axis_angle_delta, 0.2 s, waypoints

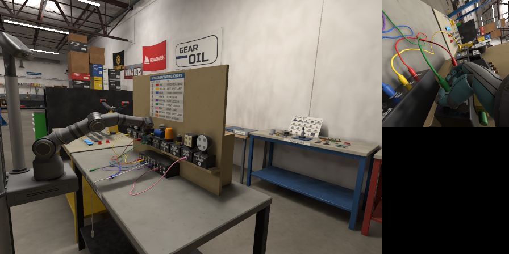R 642 45 1037, 35 10 -93, -2 100 10, 12, tips 14 22 91, 15 56 91, 6 36 62. Base. Camera -27 -1240 1383, 64 76 -15, 77 -64 4

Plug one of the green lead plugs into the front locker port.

position: -0.5 0.0 0.1; rotation: -0.06 -0.66 -0.75 2.7; gripper: 1.2; thumb: 0.0 0.0 0.0; index: 0.0 0.0 0.0; middle: 0.0 0.0 0.0
base: 0.0 0.0 0.0
